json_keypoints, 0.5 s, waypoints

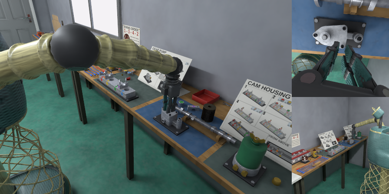R 843 -443 123, 1 0 -100, -2 -100 0, 17. Base. Camera 336 -1075 641, 43 75 -49, 87 -49 2
{"arm": {"points": [841.8, -443.9, 243.0, 843.6, -425.0, 123.1, 842.8, -461.9, 123.0]}, "base": [0.0, 0.0, 0.000]}

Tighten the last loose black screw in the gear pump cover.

{"arm": {"points": [840.2, -450.9, 232.1, 839.6, -432.1, 112.1, 842.2, -468.9, 112.0]}}
